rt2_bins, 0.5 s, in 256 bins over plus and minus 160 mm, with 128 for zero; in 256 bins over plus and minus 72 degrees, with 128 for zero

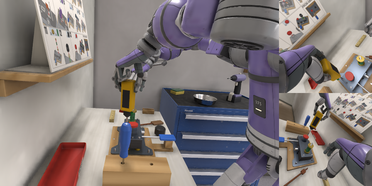R 429 -342 194, 15 14 -98, 71 67 21, 60, tips 15 9 124, 24 84 126, 6 84 125, -10 40 66. L 497 -80 260, -4 1 -100, -91 41 4, 35, tips 12 -21 124, 25 -71 126, 7 -72 126, -10 -43 56. Base. Camera 552 501 403, -16 -95 -26, -99 14 9

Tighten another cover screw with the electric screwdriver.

0 128 128 128 128 128 128 96 128 128 128 128 128 128 128 128 128 128 128 128 128 130 128 128 127 149 206 129 130 129 128 126 128 128 129 127 128 128 128 128 128 128
